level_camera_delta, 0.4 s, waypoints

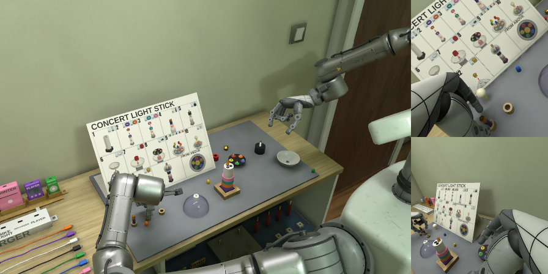R 286 770 1124, -43 71 -56, -80 0 60, 33, tips 13 17 134, 17 85 135, 7 47 80, -11 43 71. L -164 931 867, -2 100 5, 39 5 -92, 13, tips 15 -30 134, 17 -72 136, 7 -47 80, -11 -44 71. Base. Camera 986, 2 59 81, 100 -3 0

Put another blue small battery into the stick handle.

R500500500500500500499t500500500i500500500m500500500r500500500 L500500500500500500494t501496500i500505500m500501500r500500499 B500500500
